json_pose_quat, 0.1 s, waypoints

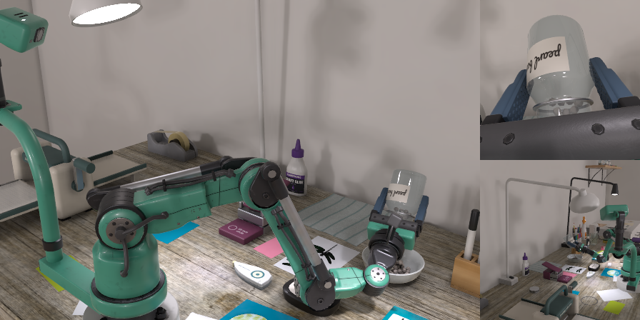R 451 -212 879, 89 19 42, 21 -98 0, 59. Camera -388 -565 1294, 70 62 -37, 66 -75 0
{"arm": {"position": [0.451, -0.212, 0.879], "rotation": [0.090, -0.537, -0.058, -0.837], "gripper": 0.059}}

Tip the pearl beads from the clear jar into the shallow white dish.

{"arm": {"position": [0.452, -0.212, 0.881], "rotation": [0.091, -0.533, -0.056, -0.839], "gripper": 0.055}}
